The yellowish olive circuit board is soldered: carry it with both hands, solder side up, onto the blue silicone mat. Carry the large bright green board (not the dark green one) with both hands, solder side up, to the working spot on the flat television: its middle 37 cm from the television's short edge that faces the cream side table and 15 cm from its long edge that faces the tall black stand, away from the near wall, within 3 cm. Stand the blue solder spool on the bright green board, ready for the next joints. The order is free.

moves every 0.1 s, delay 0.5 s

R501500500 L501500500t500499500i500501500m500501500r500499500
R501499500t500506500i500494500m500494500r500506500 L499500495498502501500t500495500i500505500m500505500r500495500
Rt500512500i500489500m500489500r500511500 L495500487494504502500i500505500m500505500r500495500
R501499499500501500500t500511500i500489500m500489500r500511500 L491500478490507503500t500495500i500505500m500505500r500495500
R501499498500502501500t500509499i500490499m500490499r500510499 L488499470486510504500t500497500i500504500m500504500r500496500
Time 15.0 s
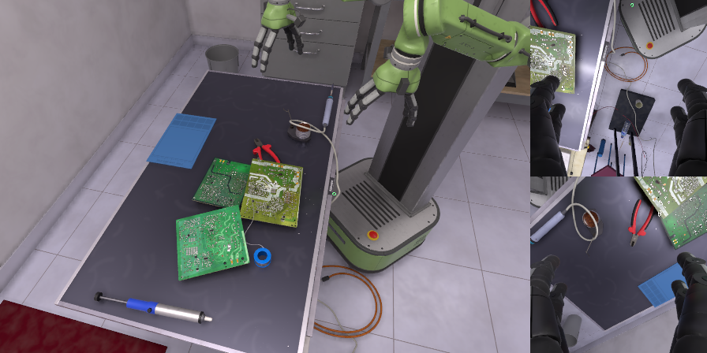C550 R508621463500600497425498433126t518426647i518574647m482574647r482426647e577583491 L568627402494600506600506501126t518574647i518426647m482426647r482574647e646585410

R500498498500502501500t500506500i500489500m500489500r500511500 L485497463482512505500t500497500i500505500m500505500r500495500
R501497498500502501500t500505500i500489500m500489500r500511500 L483494457478514505500t500497500i500504500m500504500r500496500
R501497498500503500500t500505500i500495500m500495500r500505500 L481490452475517504500t500497500i500504500m500504500r500496500
R501498497499503500500t500507500i500496500m500496500r500504500 L480485449473518503500t500497500i500504500m500504500r500496500
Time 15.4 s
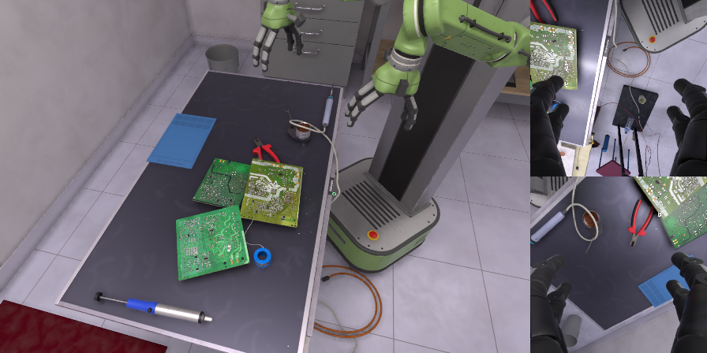C550 R509621463500600497425498434110t518437647i518563647m482563647r482437647e577583491 L566627397492600499600508495121t518569647i518432647m482432647r482568647e645585410

R501498497499503501500t500508500i500496500m500496500r500504500 L480480449471518501500t500497500i500504500m500504500r500496500
R501497497500502501500t500504501i500486500m500486500r500514500 L480476451470518500500t500497500i500504500m500504500r500496500
R501496497500502501500t500498500i500498500m500498500r500502500 L480472453470518498500t500497500i500504500m500504500r500496500
R501497497500503501500t500499500i500499500m500499500r500501500 L481469457470517496500t500497500i500504500m500504500r500496500
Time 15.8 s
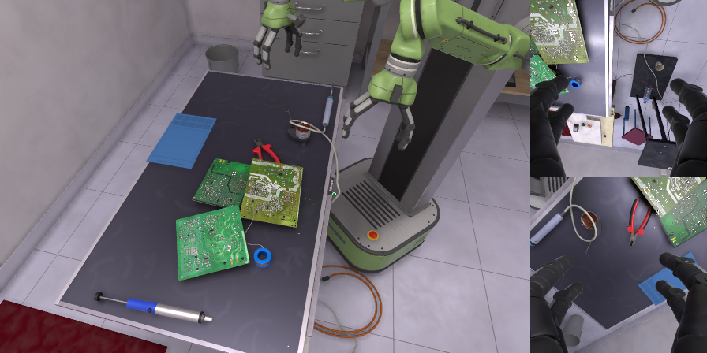C550 R509620462499600497423497436091t518444647i518552647m482552647r482448647e577583491 L559625379483595474595510472111t518564647i518437647m482437647r482563647e642587409

R501497497500504501500t500502500i500505500m500505500r500495500e500498500 L482466461469516495500t500497500i500504500m500504500r500496500
R501497497500503501500t500503500e500497500 L482463465469516494500t500497500i500504500m500504500r500496500
R501496496499503501500e500497500 L483462468469515493500t500496500i500504500m500504500r500496500
R501496496499504501500e501497500 L483461472469514491500t500496500i500504500m500504500r500496500
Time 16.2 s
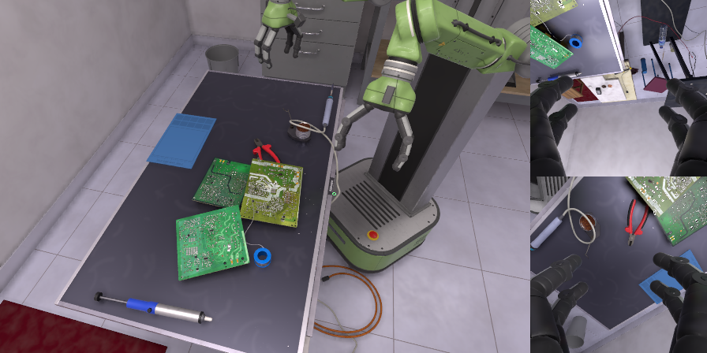C550 R509619461498600496421496439077t518450647i518543647m482543647r482457647e577583491 L549615358472579445585493447102t518560647i518442647m482442647r482558647e639589409

R501496496499505501500e500497500 L483459477469514490500t500496500i500505500m500505500r500495500
R501496496500505502500e500497500 L483458481469513489500t500497500i500505500m500505500r500495500
R501495495500505502500e500498500 L483460485469512489500t500497500i500505500m500505500r500495500
R501494494499505502500e499499500 L483459489469511488500t500496500i500505500m500505500r500495500
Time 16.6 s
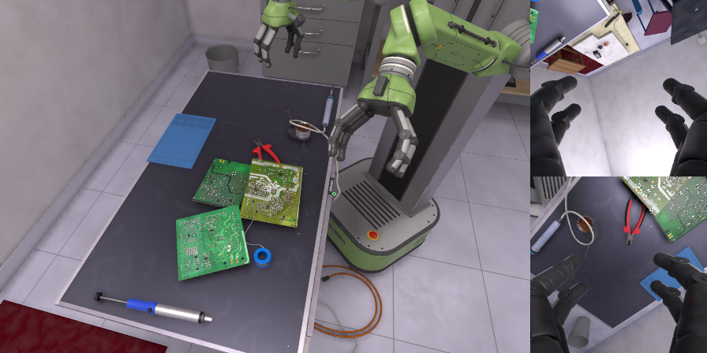C550 R509618459496600496418495443080t518452647i518548647m482548647r482452647e577583491 L541600342463553424570462439094t518556647i518447647m482447647r482553647e636589409

R502495494499505501500e499500499 L483461494469510487500t500496500i500505500m500505500r500495500
R502495494499505501500e498501499 L483461497470509487500t500496500i500505500m500505500r500495500
R501495494500505502500e499500499 L483464500470508487500t500496500i500505500m500505500r500495500
R501494494500506502500 L483465503469507486500t500496500i500505500m500505500r500495500
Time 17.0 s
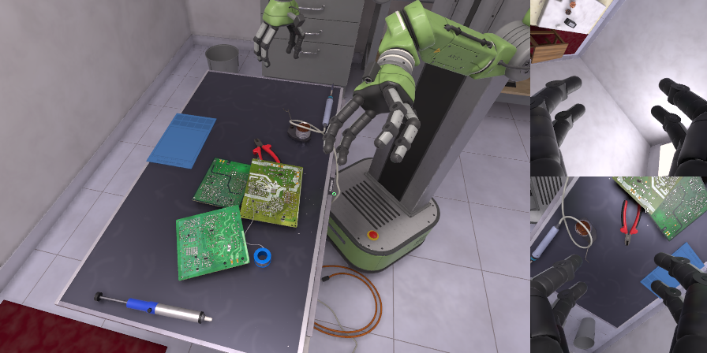C550 R508617457494600496414493449080t518452647i518548647m482548647r482452647e577581491 L533583333454525415551429452084t518552647i518452647m482452647r482548647e633589408

R501494494499507502500 L482468507469507486500t500496500i500505500m500505500r500495500
R502494493499507502500 L482471510470506485500t500496500i500505500m500505500r500495500
R502494493499507502500e498498499 L482472512470506485500t500495500i500505500m500505500r500495500
R501493493499507502500e500496499 L482475514470505485500t500495500i500505500m500505500r500495500
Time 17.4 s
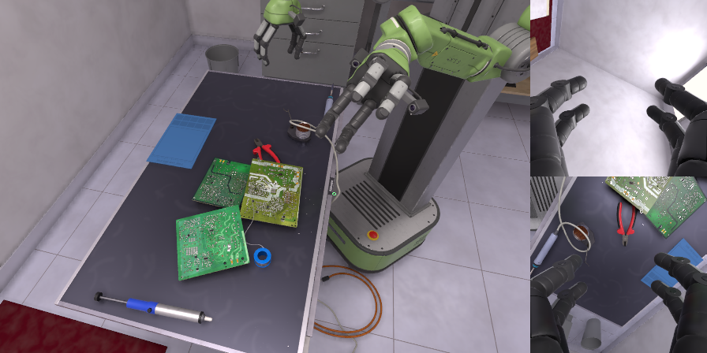C550 R509615454492600496411491456080t518452647i518548647m482548647r482452647e577582490 L526567331445498417531406483073t518547647i518458647m482458647r482542647e630590407

R501493492499507502500e499496499 L482479516470505485500t500495500i500505500m500505500r500495500
R502494492500507502500 L482482518470504486500t500495500i500505500m500505500r500495500
R501494493500506502500 L482486519470504486500t500495500i500505500m500505500r500495500
R501494493499506502500 L482490519470504485500t500495500i500505500m500505500r500495500
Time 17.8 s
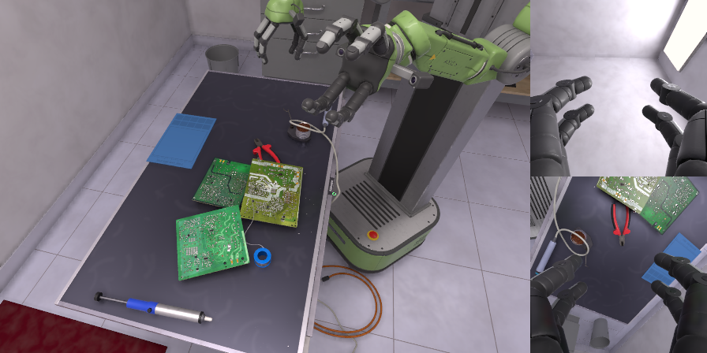C550 R509613451488599496407488465080t518452647i518548647m482548647r482452647e576581490 L517554335435476428510403523062t518542647i518464647m482464647r482536647e628590406

R501494493499506502500 L482493520469503485500t500495500i500505500m500505500r500495500
R502494493499506501500 L482496521469503485500t500495500i500505500m500505500r500495500
R502494494499506501500 L483500521470503485500t500494500i500505500m500505500r500495500
R501494494500506502500 L484503521470504485500t500494500i500505500m500505500r500495500
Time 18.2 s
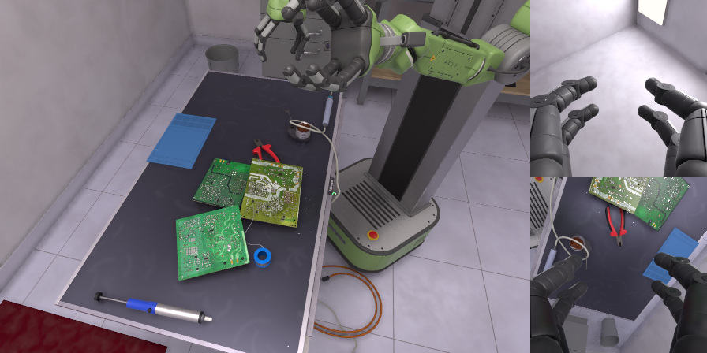C550 R509610449486599497405486473080t518452647i518548647m482548647r482452647e576580489 L510547342427464443495418557052t518536647i518469647m482469647r482532647e626590405

R501495494500506502500 L484507520470504485500t500494500i500505500m500505500r500495500
R501495494500506501500 L485510519469504486500t500494500i500505500m500505500r500495500
R502495494499505501500 L486514518469504486500t500494500i500505500m500505500r500495500
R501495495499505502500 L487517517470504486500t500494500i500505500m500505500r500495500
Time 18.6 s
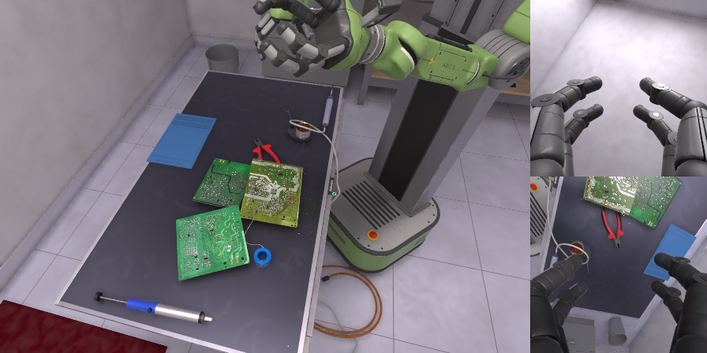C550 R509608445483599497403483483080t518452647i518548647m482548647r482452647e575580488 L501545352415460465483458589038t518529647i518475647m482475647r482525647e622592403

R501495495499505502500 L489520516470504485500t500494500i500505500m500505500r500495500
R501495495500505501500 L491524514470504485500t500494500i500506500m500506500r500494500
R502495495500505501500 L492526512470505485500t500494500i500506500m500506500r500494500
R502496495500505501500 L493529510470506485500t500494500i500506500m500506500r500494500
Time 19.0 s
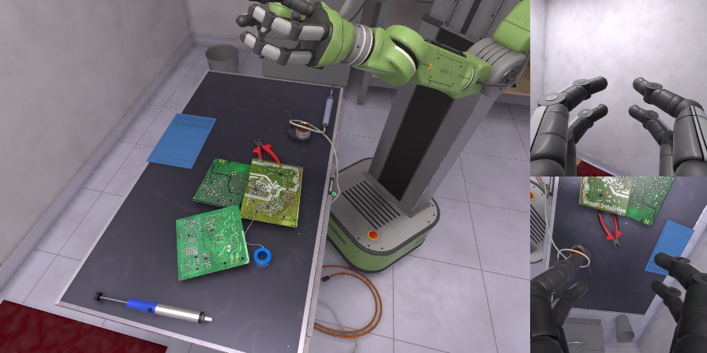C550 R509606443481598499402481491080t518452647i518548647m482548647r482452647e574580487 L494549360406468486484504599024t518521647i518481647m482481647r482519647e618595401

R501496495499504502500 L496531507470506485500t500494500i500506500m500506500r500494500
R501496496499504501500 L498534504470507485500t500494500i500506500m500506500r500494500
R501495496500504501500 L501535502471508484500t500494500i500505500m500505500r500494500
R501496496500504501500 L503536500471508484500t500492496i500512494m500512494r500488494
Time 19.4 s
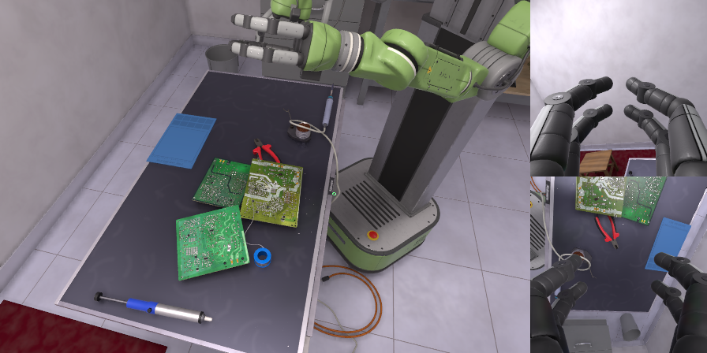C550 R509604440479598500402479498080t518452647i518548647m482548647r482452647e573579485 L489560367401485502494548588010t518513647i518487647m482487647r482513647e616596399

R501495495499504502500 L506537497472508484500t500481490i500527484m500527484r500473484
R501496496499505501500 L509538494472509483500t500489495i500517492m500517492r500484492
R501496496500504501500 L511535492474510483500t500496499i500506498m500506498r500494498
R501496496500504501500 L512532491477509485500t500497499i500505498m500505498r500495498
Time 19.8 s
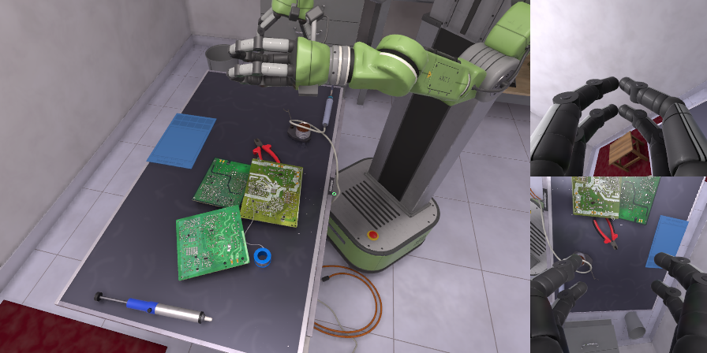C550 R509603438477597501403477504080t518452647i518548647m482548647r482452647e572579484 L488575369401509513515579559000t518507647i518493647m482493647r482507647e613595397

R501497497500503501500 L512526491481508487500t500497498
R501497498500503501500 L512521491485507489500r500495497
R501498499 L510516493488505491500t500497498m500505497
R501498499 L508512495491504493500
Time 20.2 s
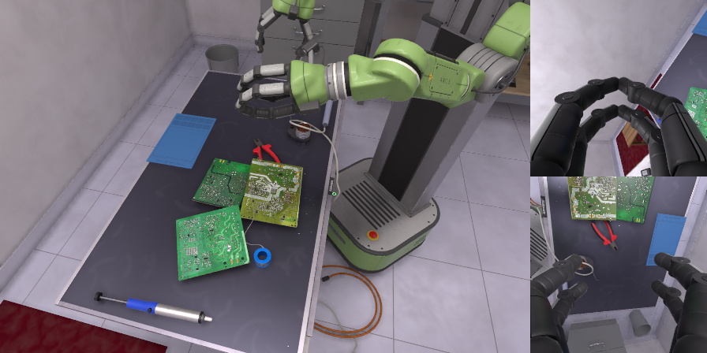C550 R509601436476597502404476510080t518452647i518548647m482548647r482452647e571578483 L491591367408536516539590521000t518505647i518494647m482494647r482506647e611594395

R501499500499501500500 L505507498495503495500t500497498i500505498
R501499500 L503502499m500505498r500495498
hold
hold
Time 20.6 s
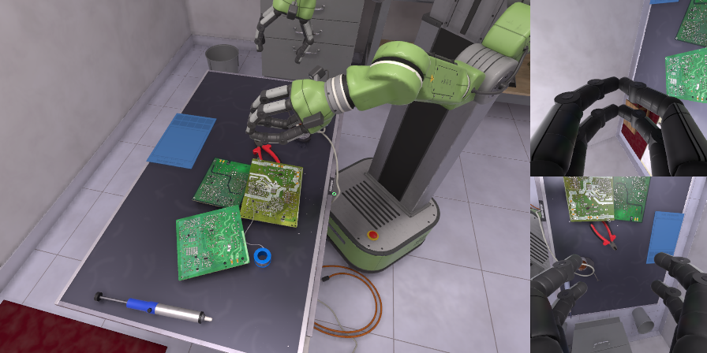C550 R509600435475597503404474514080t518452647i518548647m482548647r482452647e571578482 L495600363416552515552585498000t518506647i518494647m482494647r482506647e610593394

Lm500505498r500496498
hold
Li500504498
R502499501 L501499502t500497499m500504498
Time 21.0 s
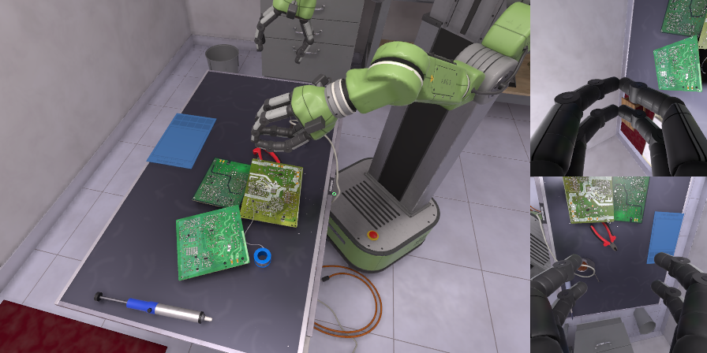C550 R509600435475597502405475515080t518452647i518548647m482548647r482452647e571578482 L497603362419558514557582491000t518507646i518494647m482494646r482506646e609593393

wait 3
R501500501
R501502501 L501501500
R501505501e500506500 L501505500t500498498r500496498e500506500
R501509501e500510499 L501509501e500511500
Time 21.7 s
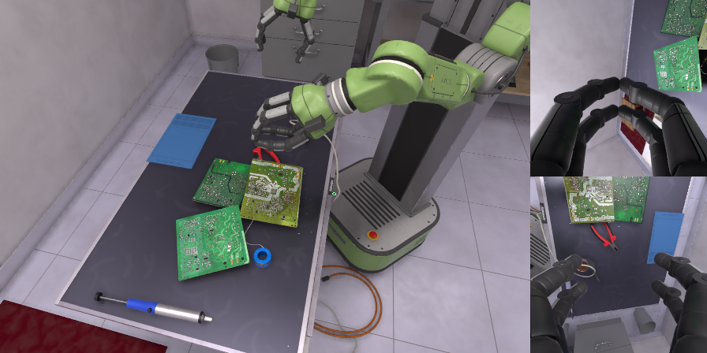C550 R509600435475597502404475515080t518452647i518548647m482548647r482452647e571578482 L497603362419557514557582491000t518507646i518494647m482494646r482506646e609593393

R501513501e499514499 L501513501e500515500
R500516501e499517499 L500515501e500517500
R500520500e500520499 L501520500e500520500
R501523500e500523500 L501523500e501522500
R501526501e500526500 L501526500e501523501
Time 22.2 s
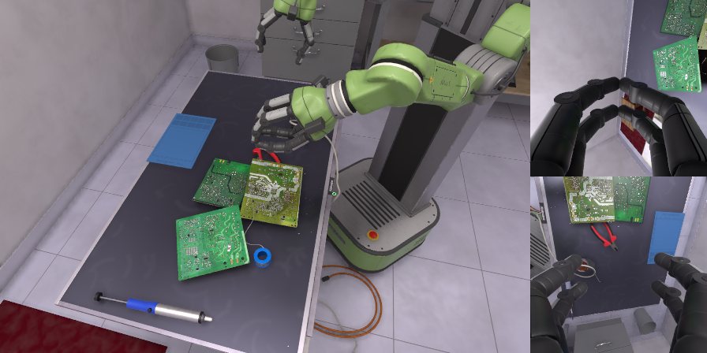C550 R509602435475597502404475515080t518452647i518548647m482548647r482452647e571580482 L497605362419558514557582491000t518507646i518494646m482494646r482506646e609595393

R501525501e500525500 L501525501e501523501
R501524501e500524500 L501524501r500497498e500523501
R501523501e500523499 L500523501m500503498e500523500
R501522501e499523499 L500522501e500523500
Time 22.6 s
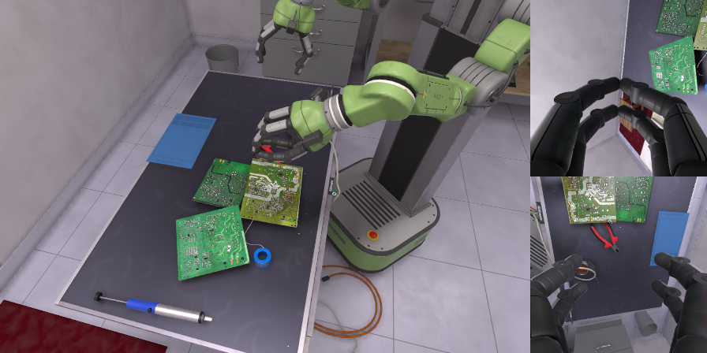C550 R509611435475597502404475515080t518452647i518548647m482548647r482452647e571588482 L497614362419558514557582491000t518507646i518494646m482494646r482506646e609603393

R501522500e499523499 L501521501e500523500
R501522500e499523499 L501521500e500523500
R501523500e500523499 L501522500e500524500
R500522501e500523499 L501523500e500524500
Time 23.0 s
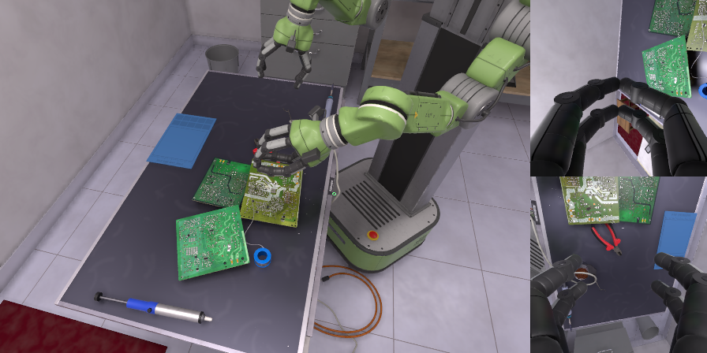C550 R509621435475597502404475515080t518452647i518548647m482548647r482452647e571598482 L497624362419557514557582491000t518507646i518494646m482494646r482507646e609612393

R500523501e500524499 L501523501e500524500
R501523501e500524499 L500523501e500524500
R501523500e500523499 L500522501e500524500
R501522500e500523499 L501522500e500523500
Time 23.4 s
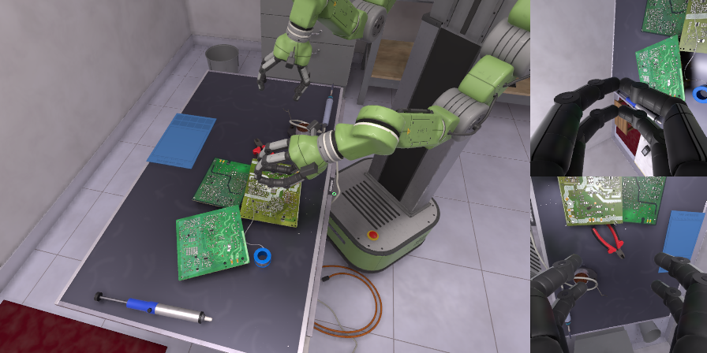C550 R509630435475597502405475515080t518452647i518548647m482548647r482452647e571608482 L497633362419557514557582491000t518507646i518494646m482494645r482507645e609622393

R501521501e500522499 L501521500e500522500
R501522501e500523500 L501522501e500523500
R501523501e500524500 L501523501e500524500
R501524500e500524499 L501524501e500524500
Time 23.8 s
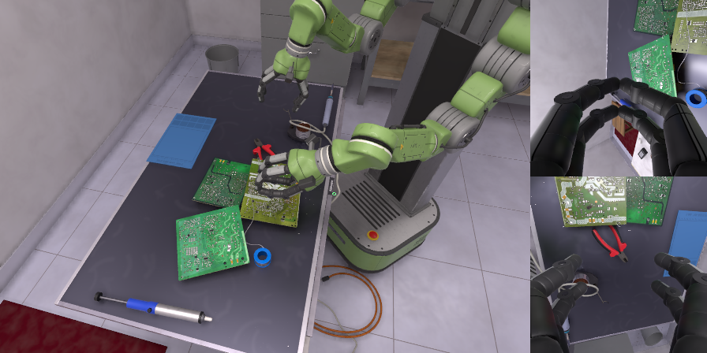C550 R509640435475597502405475515080t518452647i518548647m482548647r482452647e571618482 L497643362419557514557582491000t518507646i518494646m482494645r482507645e609632393

R500524500e500524499 L500523500e500523500
R500521500e499522499 L500521500e500522500
R501521501e500522500 L501521500e500522500
R501521501e500522500 L501521501e500522500
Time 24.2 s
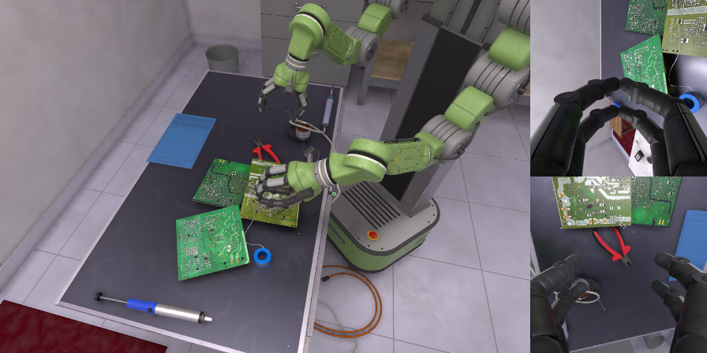C550 R509648435475597502405475515080t518452647i518548647m482548647r482452647e571625482 L497652362419557514557582491000t518507646i518494646m482494645r482507645e609639393

R501522501e500522500 L501521501i500503498e500523500
R500522500e499522499 L500521501e500523500
R500522500e500523499 L500522500e500523500
R501522501e500523499 L500522500i500503499e500523500
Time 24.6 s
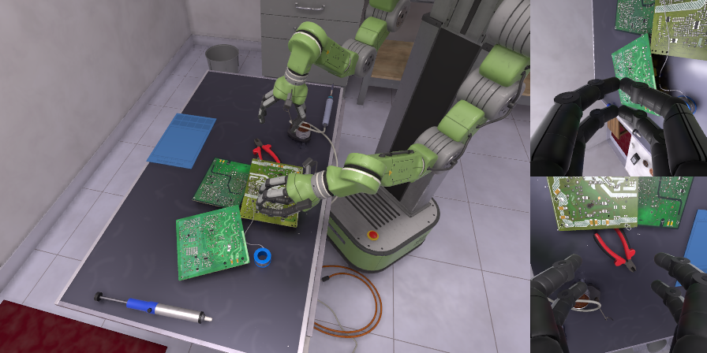C550 R509659435475597502405475515080t518452647i518548647m482548647r482452647e571637482 L497662362419557514557582491000t518507646i518494646m482494645r482507645e609651393

R501522501e500523500 L501522500e500523500
R501521501e500522500 L501521501e500523500
R501522500e500522499 L501522501t500502501i500498501m500498501r500502501e500523500
R501521500e499522499 L500521500t500501501r500501501e500522500
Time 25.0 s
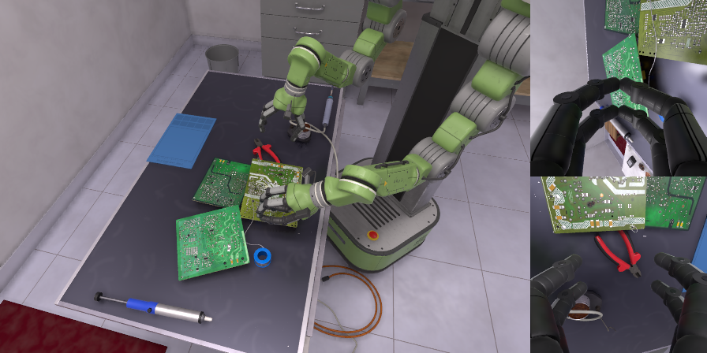C550 R509669435475597502404475515080t518452647i518548647m482548647r482452647e571646482 L497672362419557514557582491000t518507646i518494646m482494645r482507645e609660393

R500519500e499520499 L500518500i500499501m500499501e499521500
R500514501e499516499 L501514500t500498500m500501500r500499500e499520499
R501511501e500512499 L501510501t500493496i500512494m500511494r500490494e499515500
R501507501e500508500 L501506500t500482489i500528482m500526483r500474483e500509500
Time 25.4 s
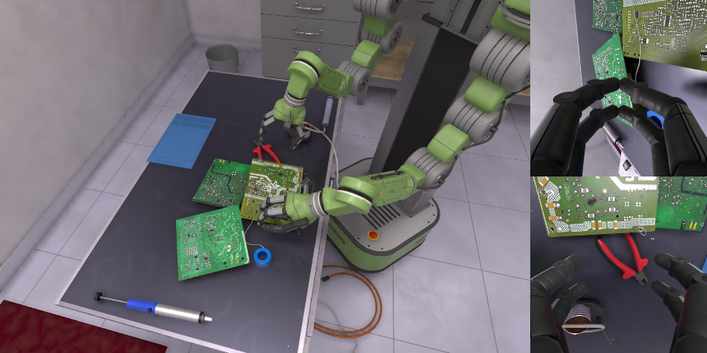C550 R509678435475597502405474515080t518452647i518548647m482548647r482452647e571655482 L497681362419557514557582491000t518508646i518494646m482493646r482507646e609670393

L500502500t500479486i500533477m500531479r500469479
Lt500486492i500522486m500521487r500479488
Lt500494496i500513493m500511494r500489494
Lt500501500i500502499m500501500r500499500
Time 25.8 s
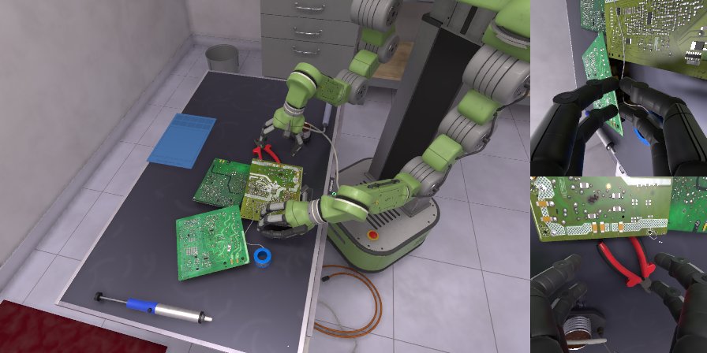C550 R509684435475597502404475515080t518452647i518548647m482548647r482452647e571662482 L497688362419557514557582491000t518507646i518494647m482494646r482507646e609678393

Lt500503500i500499500m500499500r500502500
Lm500499500
hold
R501501500 L501501501t500491495i500514492m500513493r500487493
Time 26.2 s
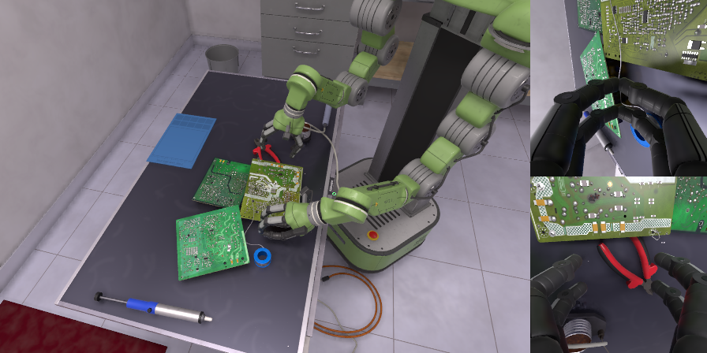C550 R509685435475597502404475515080t518452647i518548647m482548647r482452647e571663482 L497688362419557514557582491000t518506645i518495645m482495644r482505644e609678393

R500508500500500501500 L501508501t500480488i500528481m500527482r500473482
R500516500 L501516500499500501500t500477486i500532476m500531477r500469477
R500521501 L500520500t500484491i500523485m500522485r500478486
R500521500 L500521500t500491496i500514493m500513493r500487494
R501517500 L501516501t500499499i500504498m500503498r500497499
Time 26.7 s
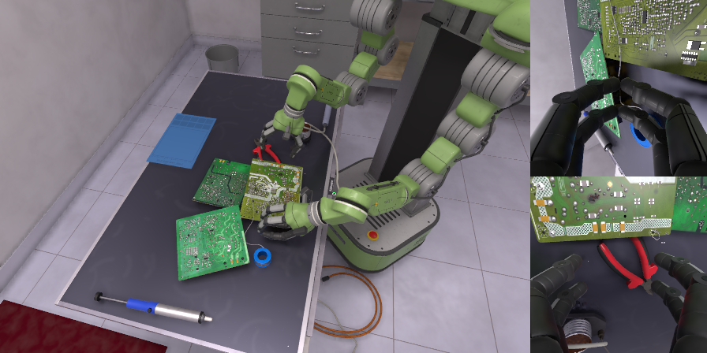C550 R509685435475597502404475515080t518452647i518548647m482548647r482452647e571663482 L497688362419557514557582491000t518509645i518494645m482493645r482507644e609678393

R501512499 L501513502t500504501i500497502m500496502r500504502
R500507497 L501506504
R500503495 L502503506r500503501
R500501494 L502502508t500491496i500513493m500513493r500490494
